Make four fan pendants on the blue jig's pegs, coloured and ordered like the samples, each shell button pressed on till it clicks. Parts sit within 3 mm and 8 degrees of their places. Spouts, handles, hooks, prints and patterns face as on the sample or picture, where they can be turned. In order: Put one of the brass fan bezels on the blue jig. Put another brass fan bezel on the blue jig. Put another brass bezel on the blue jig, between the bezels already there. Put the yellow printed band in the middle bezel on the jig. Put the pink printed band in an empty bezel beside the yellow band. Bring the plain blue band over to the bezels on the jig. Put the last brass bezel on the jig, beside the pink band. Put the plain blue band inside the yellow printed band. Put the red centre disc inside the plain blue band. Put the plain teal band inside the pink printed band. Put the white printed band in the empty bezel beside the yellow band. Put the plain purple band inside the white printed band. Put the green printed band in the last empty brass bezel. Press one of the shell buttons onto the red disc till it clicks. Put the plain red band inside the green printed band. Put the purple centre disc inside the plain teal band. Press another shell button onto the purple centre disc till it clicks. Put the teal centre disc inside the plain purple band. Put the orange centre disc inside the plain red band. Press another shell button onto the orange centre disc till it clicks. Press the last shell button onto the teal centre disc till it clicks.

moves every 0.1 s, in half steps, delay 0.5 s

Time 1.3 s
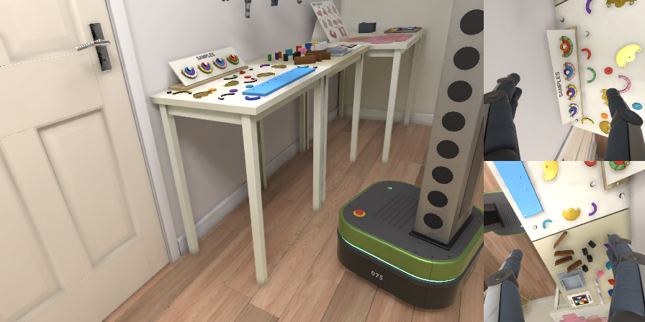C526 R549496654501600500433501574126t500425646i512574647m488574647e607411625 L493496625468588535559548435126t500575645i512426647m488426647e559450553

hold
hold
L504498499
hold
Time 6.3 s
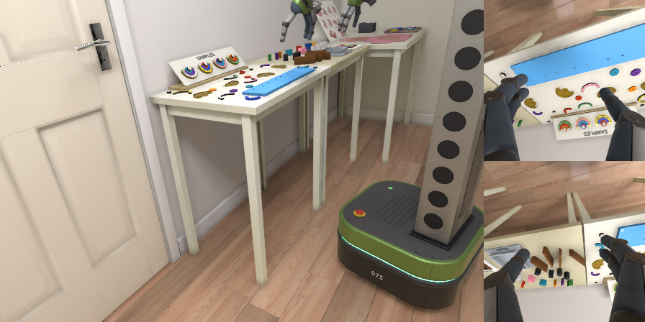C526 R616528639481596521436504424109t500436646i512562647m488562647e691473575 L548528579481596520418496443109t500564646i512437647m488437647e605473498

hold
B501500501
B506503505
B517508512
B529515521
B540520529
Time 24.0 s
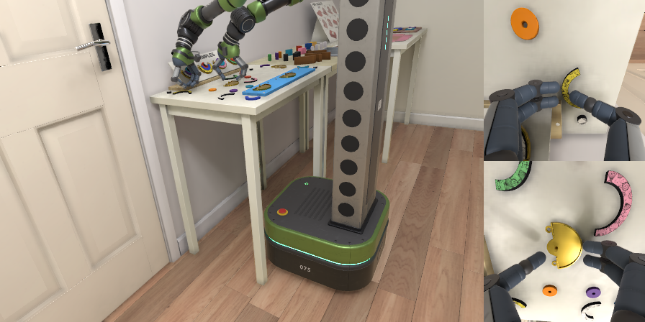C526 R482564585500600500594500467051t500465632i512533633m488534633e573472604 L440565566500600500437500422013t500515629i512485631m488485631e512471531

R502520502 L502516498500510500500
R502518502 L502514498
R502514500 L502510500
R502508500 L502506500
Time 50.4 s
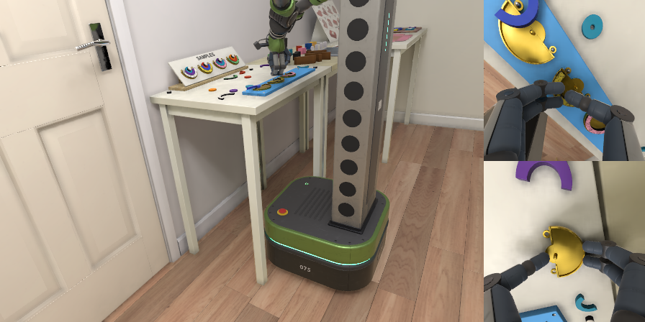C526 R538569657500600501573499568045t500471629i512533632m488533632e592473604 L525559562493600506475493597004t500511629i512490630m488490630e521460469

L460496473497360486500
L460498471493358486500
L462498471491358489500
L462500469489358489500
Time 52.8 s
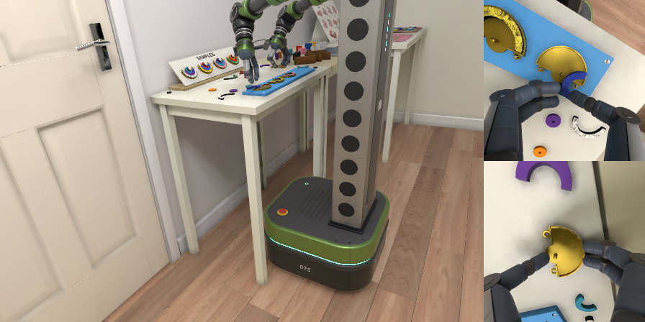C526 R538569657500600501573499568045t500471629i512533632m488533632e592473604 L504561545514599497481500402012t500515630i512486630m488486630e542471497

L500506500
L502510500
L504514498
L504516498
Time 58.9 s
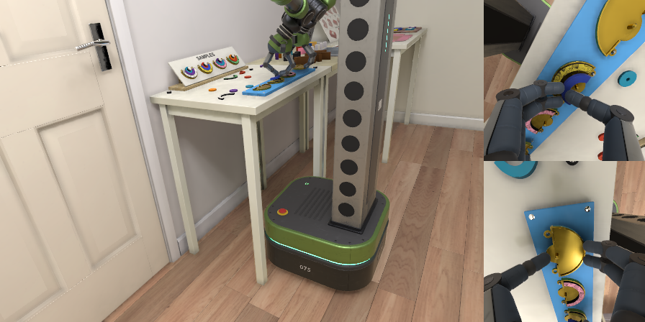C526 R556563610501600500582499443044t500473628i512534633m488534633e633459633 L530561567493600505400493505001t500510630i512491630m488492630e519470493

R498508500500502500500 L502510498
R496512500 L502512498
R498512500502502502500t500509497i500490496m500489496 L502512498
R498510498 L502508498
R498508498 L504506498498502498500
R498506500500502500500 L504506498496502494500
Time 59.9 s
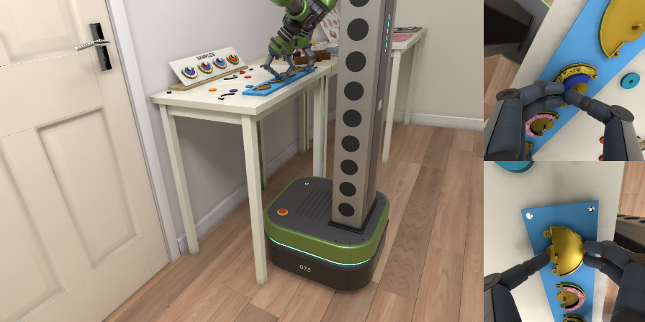C526 R556565610500600500583500444044t500472629i512533632m488533632e632460633 L530563567492600505400492505001t500510630i512491630m488492630e519470494

Lt500491494m500510494
hold
hold
hold
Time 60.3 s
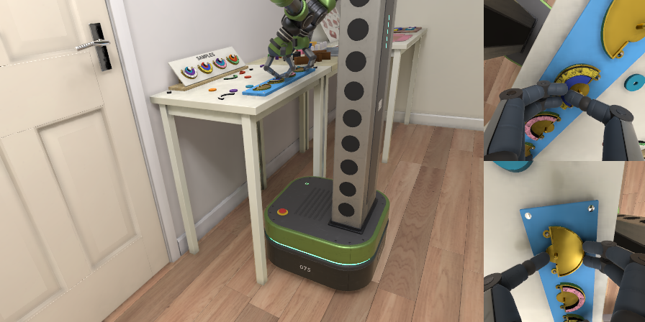C526 R556565609501600500583499444044t500471629i512533632m488533632e632460632 L530564567496600502400496506000t500509629i512497627m488490631e520470494

Rt500511495i500492498m500491498
hold
hold
hold
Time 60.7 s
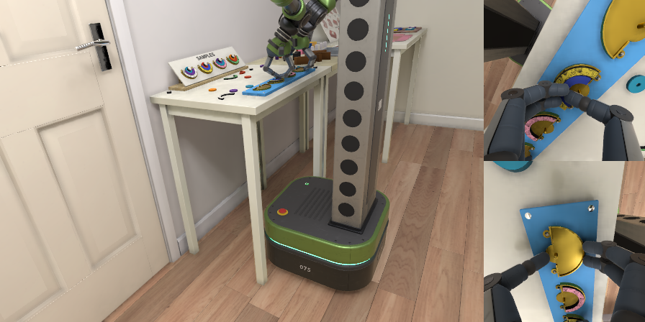C526 R556565609501600500583499444044t500471629i512533632m488533632e632460632 L530564567499600500400499506000t500508629i512497627m488490631e521470494

hold
hold
hold
Rt500506498i500495499m500495499 Lt500496498m500506497
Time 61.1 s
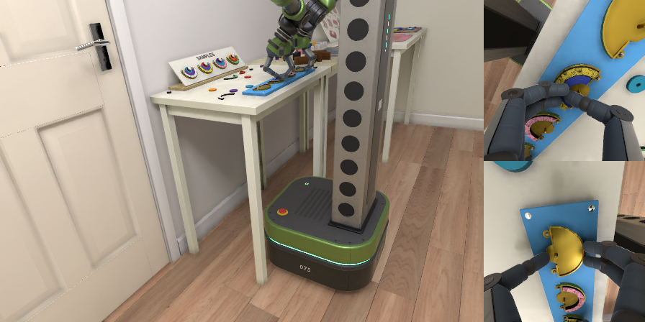C526 R556565609501600500583499444044t500472629i512533632m488533632e632460632 L530564567499600500400499506000t500508629i512497627m488490631e521470494

Rt500499500i500499500m500499500 Lt500500501m500501500
Rt500498500i500502502m500501502 Lt500502500i500498500m500498500
Rt500497500i500503505m500503505 Lt500503500i500497500m500497500
Rt500497500 Li500497500
Ri500502503
R500498500m500502502 L500496500m500497501
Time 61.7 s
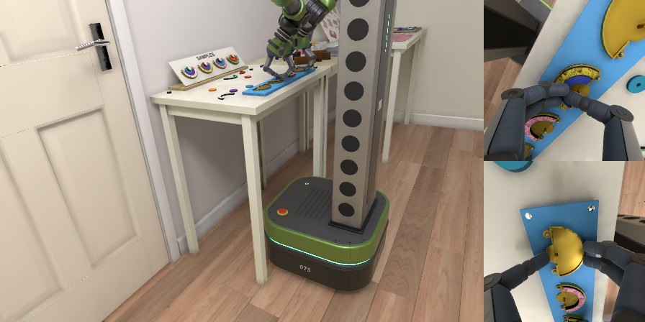C526 R556565609501600500583499444044t500472629i512533632m488533632e632460632 L530564567499600500400499506000t500508629i512497626m488490631e521470494

R500490500i500502502m500502502 L500488500t500501500
R500480502t500508500i500501500m500501500 L498478502500498500500t500509501i500489502m500489501
R500468504500504500500t500511501 L496470504500496500500t500512501i500485503m500490500
R503460512500516500500t500511501m500499500 L487466517500488500500i500486503
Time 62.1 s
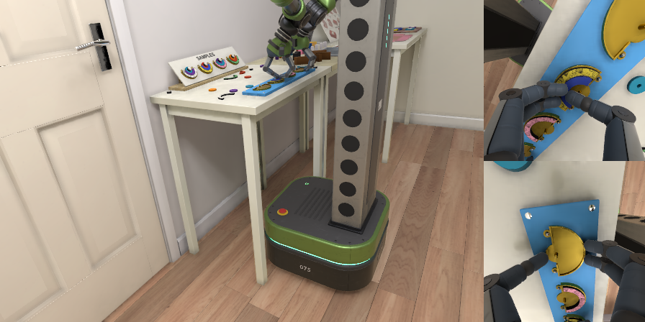C526 R556565609501600500582500443049t500469629i512535635m488535635e632460632 L531564567499600500400499506001t500511628i512495626m488489631e521470494

R508460524500536500500t500506500i500499499m500499499 L474466536500474500500i500491502m500497499
R511466539500560500500t500501498i500495496m500494496 L456470565500456500500
R514474555500584502500t500504500i500497496m500497496 L436478593500438500500
R519486571502604502500t500505500i500490496m500490496 L420488616500424500500
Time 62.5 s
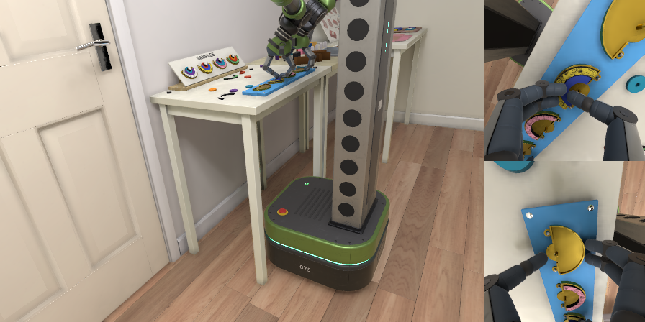C526 R556564610501600500582500443050t500470629i512537637m488537636e633460632 L531563567499600500400499506008t500513629i512492627m488485631e520470493

R522496581502618500500t500504501i500489498m500490498 L407498631500412500500
R522508585502624500500t500502500i500490499m500490499 L401508637500408502500
R520520585500624500500i500488499m500488499 L401516635500408502500
R519528577500614500500t500504498i500498499m500498499 L410524622500418502500
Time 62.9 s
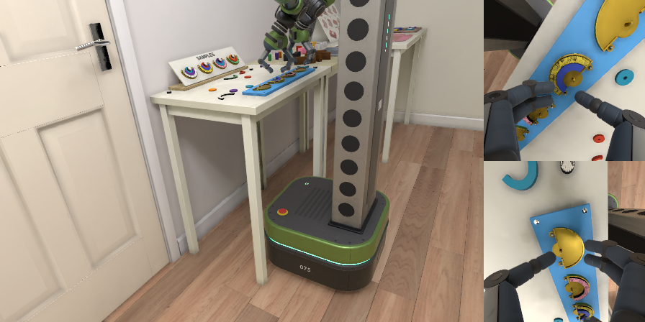C526 R556558613501600500573500432037t500480629i512534634m488534635e636458630 L527558571500600500400500494028t500523630i512479630m488477631e523471495

R516534565500596500500t500501500i500498500m500497500 L423530604500430502500
R513534547502572500500t500501500i500499500m500499500 L443532576500448502500
R510530529502546498500t500503498i500495499m500495499 L463528547500466500500
R507522516502526500500t500499500i500495500m500496500 L482520523500480500500
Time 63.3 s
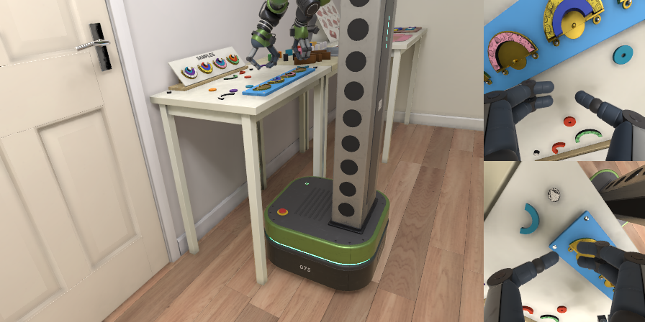C526 R559557624500600500522500403023t500484629i512523631m488524631e638459614 L515557590500600500412500452028t500523630i512478630m488477631e529474517

Rt500502499i500498499m500498499
Rt500497502i500499501m500499501
Ri500499501
R500500498t500498501 L500500498
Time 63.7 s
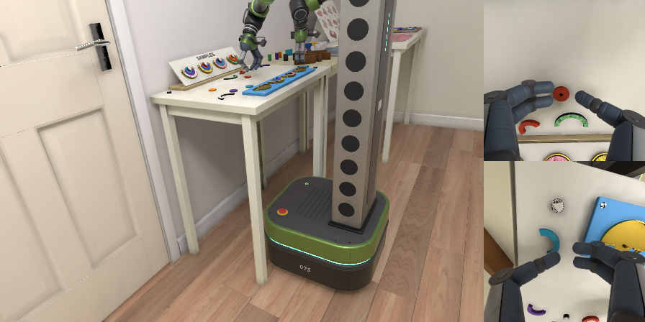C526 R562562635499600499468499405016t500486629i512519630m488519631e629464598 L502562608500600500438500422028t500523630i512478630m488477631e525469545

Rm500499500
hold
hold
hold
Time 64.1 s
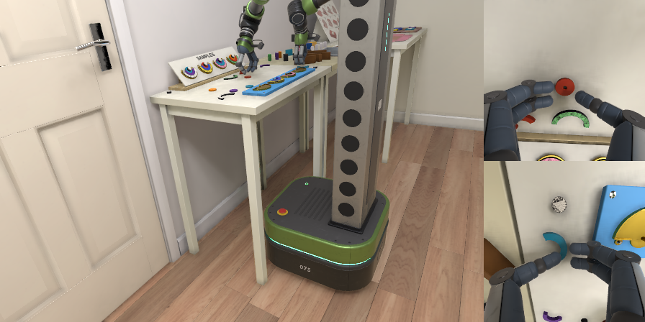C526 R563564637499600500457500410011t500487628i512515630m488515630e626465596 L499564611500600500445500417028t500523630i512478630m488477631e523466552

R500498496
hold
hold
hold
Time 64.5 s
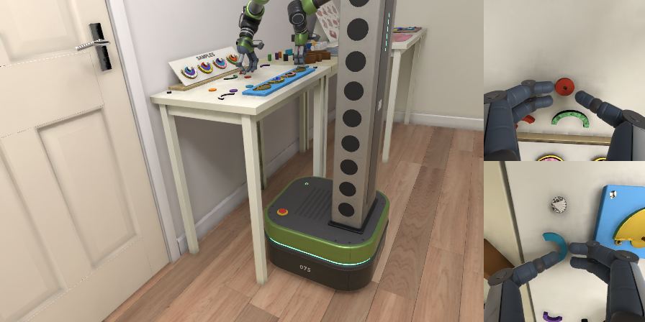C526 R563565637499600500457500410013t500485629i512514631m488515631e626465596 L499565611500600500445500416028t500523630i512478630m488477631e523466552

R502506498 L500506496
R502512498500500498500 L500514496
R502516498 L500518496
R500516498 L500518498
R500514498 L502514498
R500510498 L502512498
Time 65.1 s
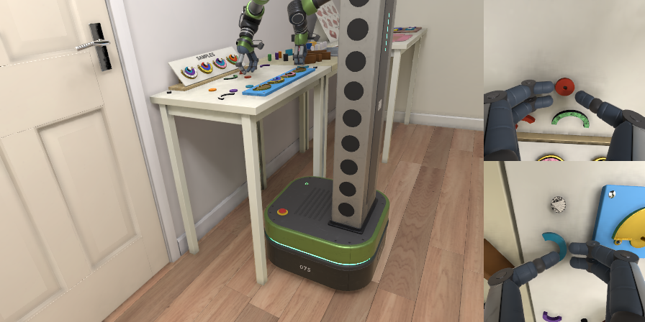C526 R562564637499600500457500410012t500485629i512514631m488514631e626465597 L499565611500600500445500416028t500523630i512478630m488477631e523466552

hold
R502502498
hold
Rt500504500i500496500m500496500 Lt500496500i500504501m500504500
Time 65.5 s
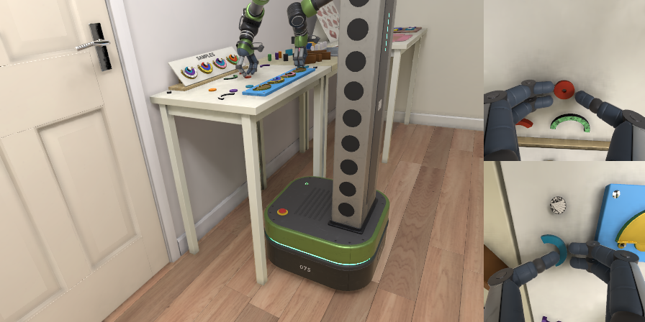C526 R563567637500600500457500410012t500485629i512514631m488514631e625466597 L499567611500600500445500416028t500523630i512478630m488477631e522466554

Rt500505500i500495500m500495500 Lt500495500m500505500
Rt500505500i500495500m500495500 Lt500495500i500505500m500505500
Rt500505500i500495500m500495500 Lt500495500i500505500m500505500
Rt500505500i500495500m500495500 Lt500499499i500501499m500501499
Rt500502499i500498499m500498499 Lt500495497i500503498m500503498
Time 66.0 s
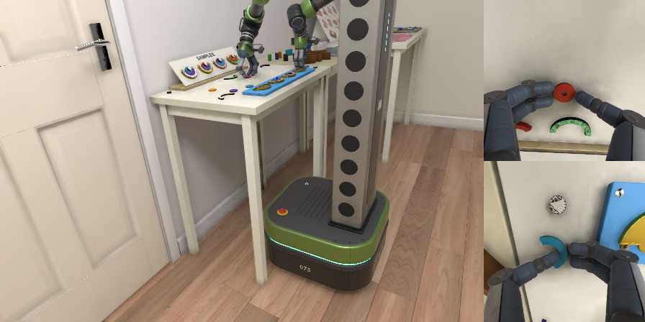C526 R563568637500600500457500410012t500485629i512514631m488514631e624466597 L499569611500600500445500416028t500523630i512478630m488477631e522465555

Rt500503497i500497497m500497497 Lt500496497
L500500498t500496498
Rt500505497i500495497m500495497 Li500504499m500503499
Rt500506498 Lt500496498i500504498m500504498
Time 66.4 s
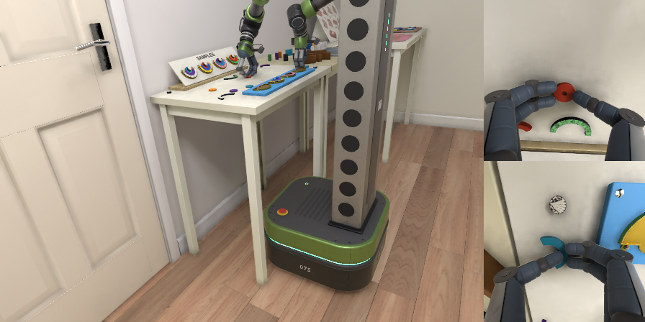C526 R563568637500600500457500410003t500490630i512509631m488510631e624466597 L499568611500600500445500416021t500519630i512482631m488481631e522465555

Lt500495498i500505498
Rt500507497i500494497m500494497 Lm500505498
hold
L500498498t500493497i500506498m500506498
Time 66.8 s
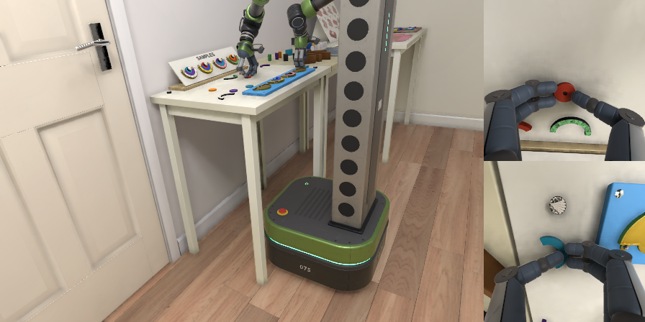C526 R563568637500600500457500410002t500490629i512509631m488509631e624466597 L499568611500600500445500416019t500518629i512482631m488481630e522465555

Rt500508495i500492496m500492496 L500488498
L500476498t500492496i500507497m500507497
L502460496
Rt500509494i500491495m500491495 L507450487
L518448469t500490495i500508496m500508496
Rt500511493i500490495m500490495 L530452448
L547462419
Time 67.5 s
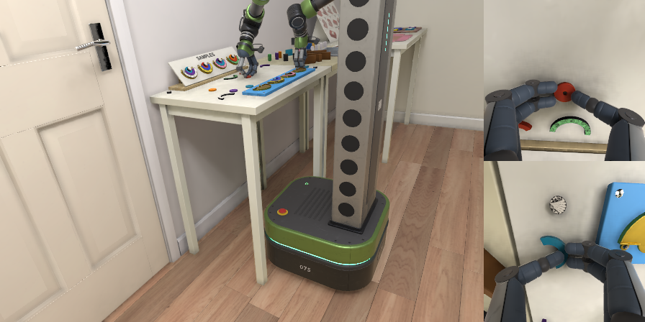C526 R563568637500600500457500410002t500491629i512509631m488509631e624466597 L499568611500600500445500416019t500518629i512482631m488482631e522465555

L561472394
L572486375
L577498364
L579508362
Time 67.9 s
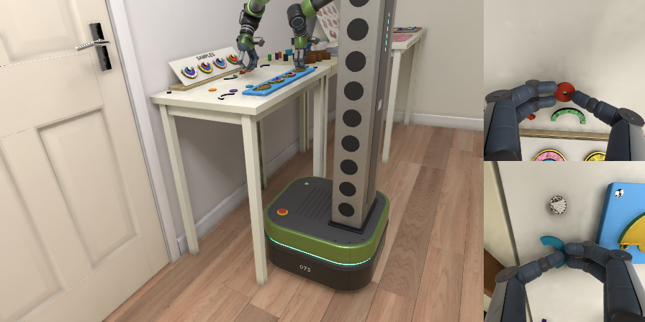C526 R563568637500600500457500410001t500491629i512509631m488509631e624466597 L500561609500600500445500416019t500518629i512482631m488482631e524468548

L575514367
L564520383
L552522406
L536522435
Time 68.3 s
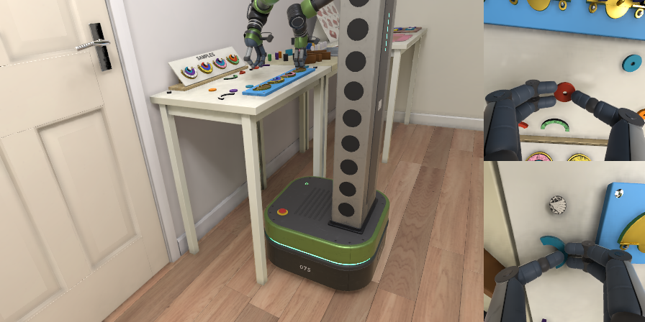C526 R563568637500600500457500410001t500491630i512509632m488509632e624466597 L510557593500600500445500416019t500518629i512482631m488482631e528473530

L521518462
L511512481
hold
hold
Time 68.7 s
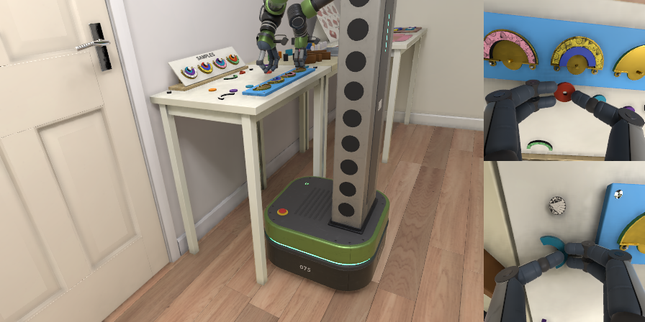C526 R563568637500600500457500410001t500491630i512509632m488509632e624466597 L521559573499600500445500417019t500518629i512482631m488482631e529473509

hold
hold
L500504500
L500508500
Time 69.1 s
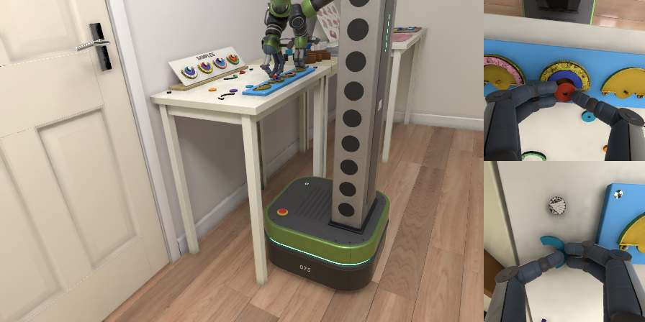C526 R563568637500600500457500410001t500491630i512509632m488509632e624466597 L525561567500600500445500417019t500518629i512482631m488482631e528473503

L502510500
L502510500
L502510500
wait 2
L500504498
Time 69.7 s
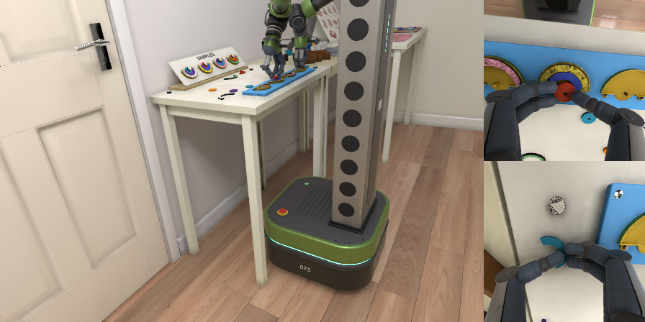C526 R563568637500600500457500410001t500491630i512509632m488509632e624466597 L525562567500600500445500416019t500518629i512482631m488482631e528473503

hold
hold
R500490500 Lt500495497i500504498m500504498
R500476498 Lt500500501i500501500m500501500
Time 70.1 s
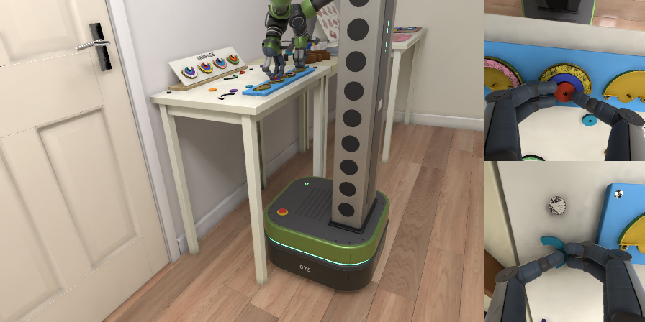C526 R563568637500600500457500410001t500491630i512509632m488509632e624466597 L525563567500600500445500416019t500518629i512482631m488482630e528473503

R500462496 L500496498t500502500i500498500m500498500
R497452490500496500500 L500488498500498500500t500499500i500501500m500501500
R490450477500486502500 L498478496502496500500t500495497i500504498m500504498
R485452461500476502500 L491468493502490502500t500491495i500507497m500508497
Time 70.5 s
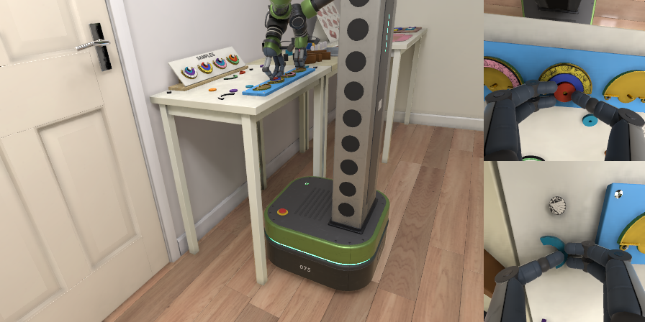C526 R563568637500600500457500410001t500491630i512509632m488509632e624466597 L525563567500600500445500416019t500518629i512482630m488482630e528473503

R476462438502460502500 L475466484502472502500t500491495i500507497m500508497
R468474418502448502500 L454468471502452502500t500502502i500499501m500499501
R463486402502440504500 L427476455504424500500t500501502i500500501m500500501
R459492395502434504500 L404482440506400500500t500505505i500498503m500498503
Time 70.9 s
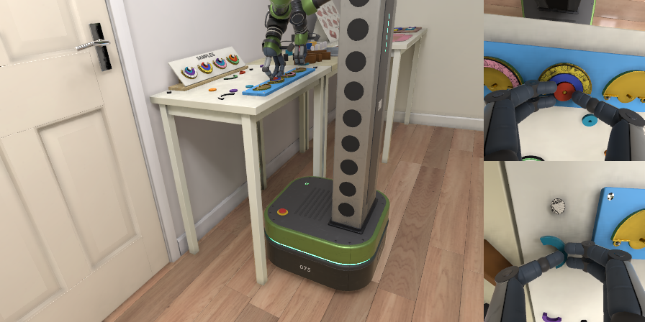C526 R563563637500600500457500410001t500491630i512509632m488509632e626465597 L525563567500600500445500416020t500519629i512482630m488481631e528473503

R458496389504432504500 L385490430506382502500t500502503
R456500387504430504500 L376496422504370502500t500502502m500499501
R458502385504428502500 L372502419504364502500
R458506387504428502500 L370508419504362502500
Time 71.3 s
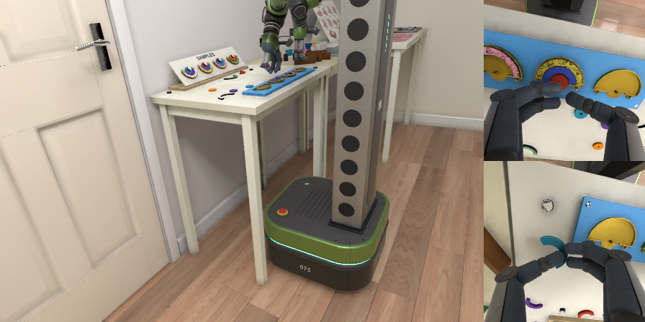C526 R559557629499600501474501403001t500491630i512509632m488509632e632463607 L522558565499600501455501411005t500511625i512488628m488488628e529472500

R460510388504430502500 L372516421502366502500
R463514394504434502500 L378524422500372500500
R468518408504444502500 L393532431498390498500
R473520424504454500500 L412536444498410496500
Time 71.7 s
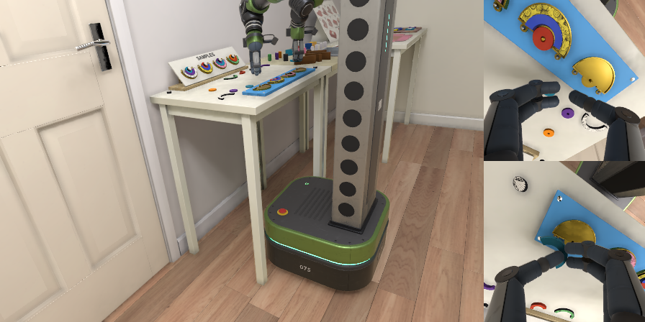C526 R553556612496600503509504400001t500491630i512509632m488509632e626464628 L506556555498600503511504401012t500515630i512486631m488486631e538471497

R480518447502468500500 L439534462498438494500
R490514467 L464526476495462492500
R497510486500490500500 L483516489
L494508494498492496500
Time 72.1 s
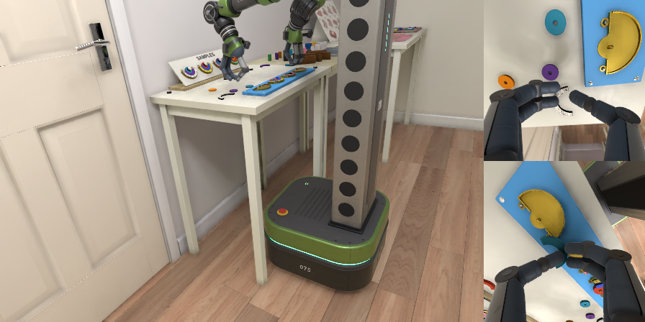C526 R546557595494600504545507411001t500491630i512509632m488509632e612467633 L486558543496600503574505433012t500515630i512486631m488486631e542472508

hold
R502500500
L502500500
hold
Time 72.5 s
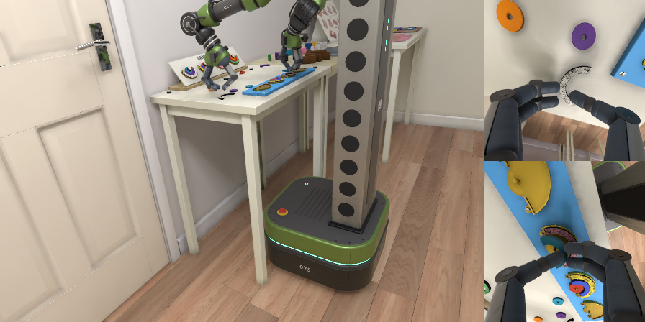C526 R542560586493600505563508423001t500491630i512509632m488509632e605470631 L474564536498600501595502469012t500515630i512486631m488486631e533474515

hold
hold
hold
R502500502
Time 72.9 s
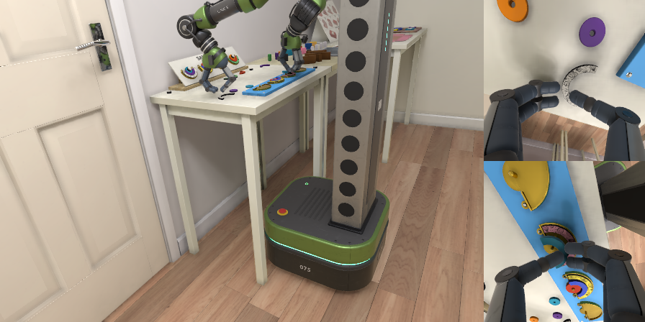C526 R542561585493600505564508424001t500491630i512509632m488509632e605470630 L473565536500600500596500472012t500515630i512486631m488486631e531474516

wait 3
R502504498 L502506500
R502510498500500502500 L502512498500498500500
R502512498 L502516498
R502512500 L500516498
R504508498500500500500 L500514500500498502500
R504506498500500498500 L502510500t500495500i500504500m500504500
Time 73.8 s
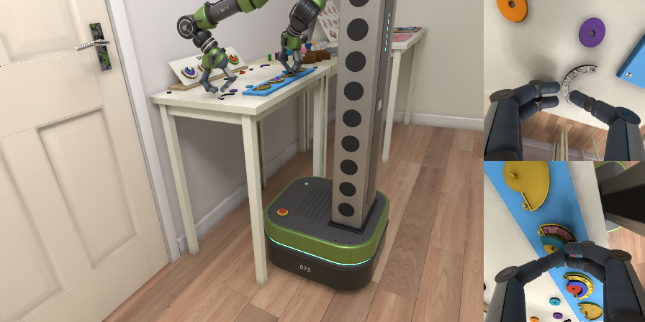C526 R542561585493600505564508424001t500491630i512509632m488509632e605470630 L473565536500600500596500472012t500515630i512486631m488486631e531474516

R504506498498500494500 L502506500i500505500m500505500
R502506498495500492500 Lt500495500i500505500m500505500
R502506500493500490500 Lt500495500i500505500m500505500
R500504500493500490500 Lt500495500i500505500m500505500
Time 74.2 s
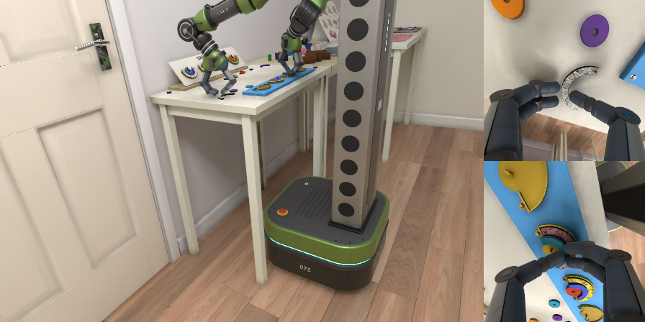C526 R542563585492600505564509424001t500491630i512509632m488509632e605470630 L473567535500600500596500473012t500515630i512486631m488486631e530474516

R500502500493500492500 Lt500498499i500502499m500502499
Lt500496496i500503497m500503497
Li500504496
Lt500494497i500506497m500506497
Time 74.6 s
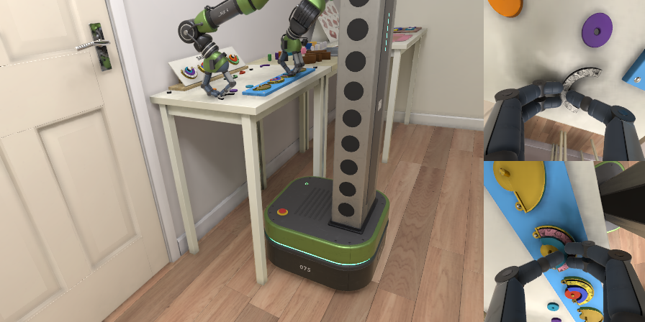C526 R543564585495600503565506424001t500491630i512509632m488509632e605470629 L473568535500600500596500473003t500510630i512490631m488490631e530474516

L500500500t500493497
hold
Rt500508495i500493496m500493496 L500498500t500492496i500507496m500507496
Rt500503499i500498499m500497499 L502488500500500502500
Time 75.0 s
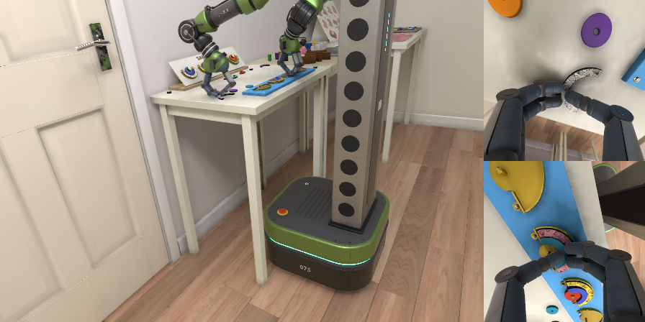C526 R543564585499600500565501424001t500491630i512509632m488509632e606470628 L474568535500600500596500473001t500509629i512490631m488490631e530474516

R502500500t500499500i500501500m500501500 L502476500500500504500
R502492500t500498500i500502500m500502500 L504460500503504508500t500491494i500509495m500508495
R502484500t500499500i500501500m500501500 L508452499503510510500
R500474504500504500500t500496500i500504500m500504500 L516448501503526510500t500489493m500509495
R499468510500510500500t500495499i500505499m500505499 L524452502501546510500
R494466528500528500500t500496500i500504499m500504499 L538462505498572506500
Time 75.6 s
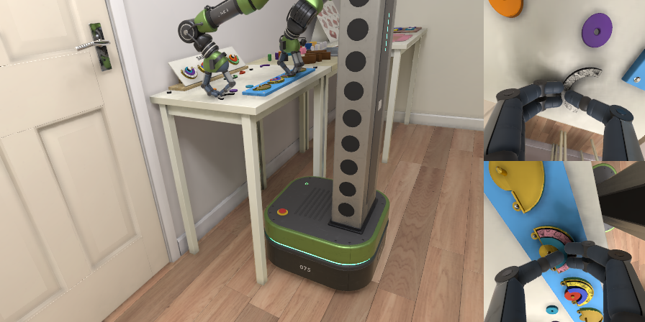C526 R543564585499600500565500424001t500491630i512509632m488509632e606470628 L473568535499600500596500473001t500509630i512491632m488491631e530474516

R487468549500550500500t500498500 L549472507496594502500
R479474580500580500500 L557484508494612500500
R473482604500604500500 L561492510492622499500
R466488623502624500500 L563496510492626499500
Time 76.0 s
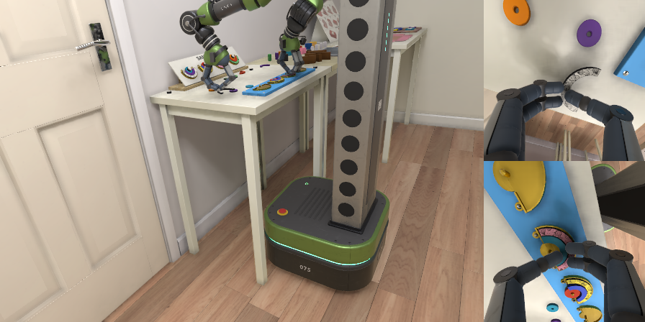C526 R543562585499600500564500423005t500489630i512511632m488511632e607470629 L474561536495600501595505469001t500509630i512491631m488491631e536473514

R463494635502636500500 L563498510492628501500
R462496641502642500500 L565500508494630500500
R464498645502644500500 L565500508494630500500
R464498645502644502500 L565500508494630502500
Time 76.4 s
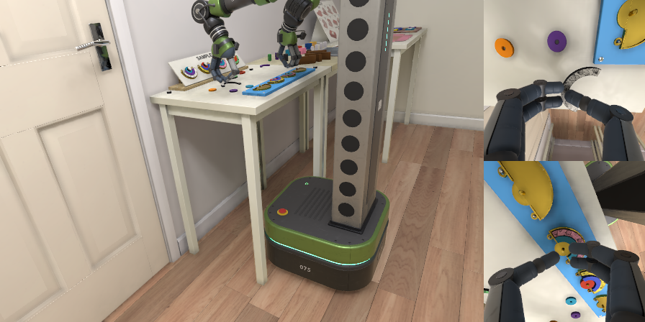C526 R541557591500600500546500411012t500485630i512514631m488515631e610469627 L480556537493600503572507431001t500509630i512491631m488491631e543472509

R462500647502644502500 L565500510496630504500
R462500647502644502500 L565500510496630504500
R462500647502644502500 L565500510496630504500
R462502647500644502500 L563502510496630506500
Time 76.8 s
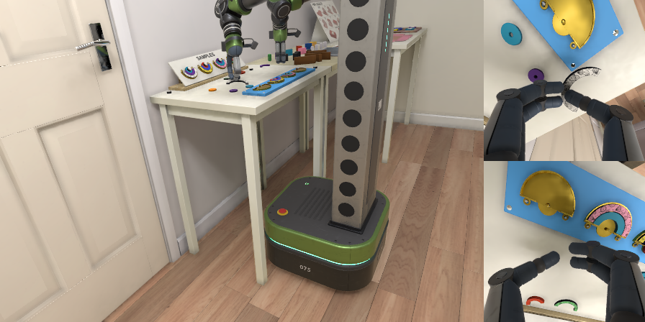C526 R535556611499600499479499402013t500485630i512515631m488515631e610471615 L490556539495600502512503401001t500509630i512491631m488491631e548470498

R462506647500644502500 L563506510496630506500
R464514645500640500500 L563510510496626506500
R465522639498634500500 L561516508494620506500
R472528618498616498500 L553522506496604504500
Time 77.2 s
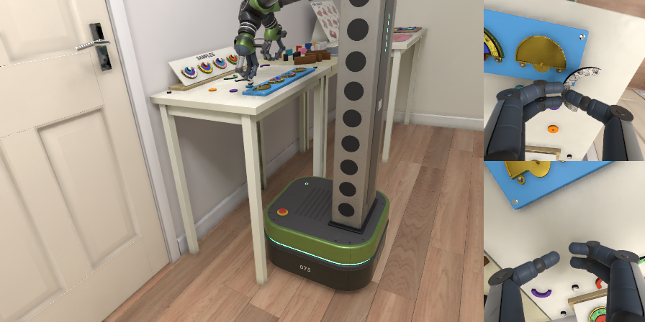C526 R529556633498600500417498445013t500485630i512515631m488515631e596473608 L500556540495600502445499417001t500509630i512491631m488491631e545466482

R478532596498594498500 L542524505496586504500
R486530565498564498500 L530522504498558502500
R493524539498540498500 L522518500498536502500
R499514518 L514512501
